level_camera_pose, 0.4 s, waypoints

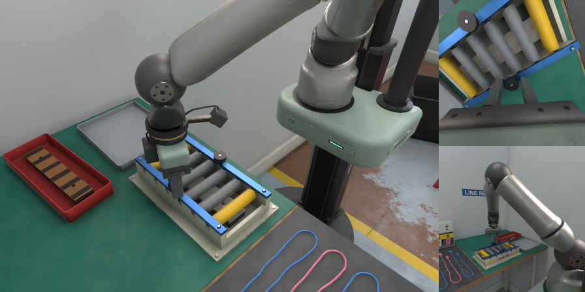R -90 465 444, -1 100 0, 29 1 -96, 34. Base. Camera 539, -1 64 77, 100 1 0
R478616361499600500529501404034 B500500500

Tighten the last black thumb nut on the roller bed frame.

R479601363500600500540500408080
